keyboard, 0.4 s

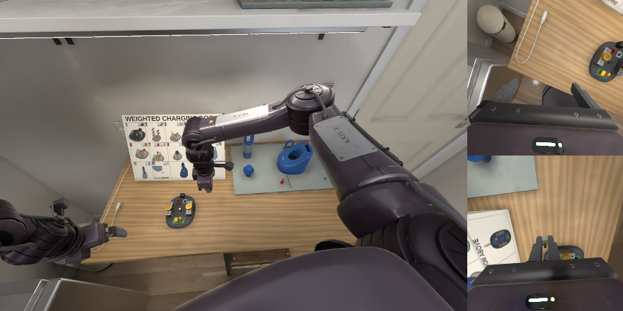R -97 592 354, 1 100 0, 5 -1 -100, 11. L -387 543 141, -10 97 22, 92 0 40, 110. Base. Camera 678, 0 75 67, 100 0 0

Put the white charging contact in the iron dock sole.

R> a85 f17 s20 x10
